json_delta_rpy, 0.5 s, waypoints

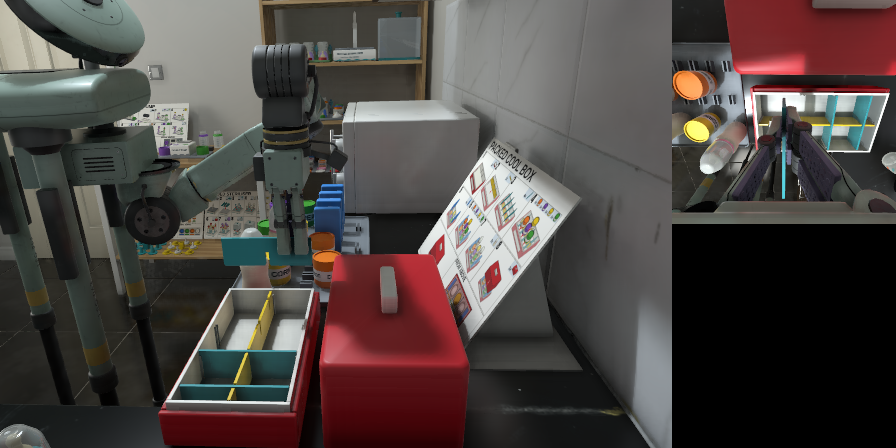R 517 -339 177, 0 1 -100, -17 -99 -1, 3. Base. Camera 515 -997 451, 10 93 -35, 99 -12 -3

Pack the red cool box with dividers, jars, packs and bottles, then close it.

{"arm": {"position": {"x": -19.8, "y": -35.3, "z": -62.0}, "rotation": {"roll": -0.3, "pitch": 0.1, "yaw": 0.4}, "grip": 0.00}, "base": {"forward": -0.2, "left": 0.1, "turn_left": 0.0}}
